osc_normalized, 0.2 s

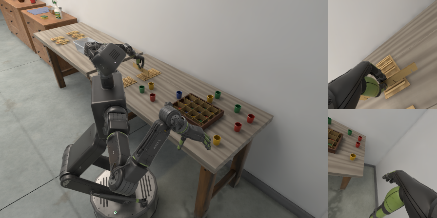R 347 -430 293, 0 0 -100, 100 0 0, 96, tips 15 -12 123, 21 106 124, 4 106 125, -13 107 122, -28 104 102. L 265 679 104, 0 0 -100, -86 -51 0, 0, tips 15 -41 124, 24 -53 126, 7 -54 125, -10 -41 57, -21 -41 52. Base. Camera 88 -1054 1012, 17 77 -62, 98 -22 0

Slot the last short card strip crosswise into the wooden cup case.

[0.000, 0.000, 0.000, 0.000, 0.000, 0.000, -1.00, 0.000, 0.000, 0.000, 0.000, 0.000, 0.000, 0.000, 0.000, 0.000, 0.000, 0.000, 0.000, 0.000, 0.000, 0.000, 0.005, -0.002, -0.002, 0.000, 0.000, 0.000, 0.99, 0.000, 0.000, 0.000, 0.000, 0.000, 0.000, 0.000, 0.000, 0.000, 0.000, 0.000, 0.000, 0.000, 0.000, 0.000, 0.000, 0.000, 0.000]
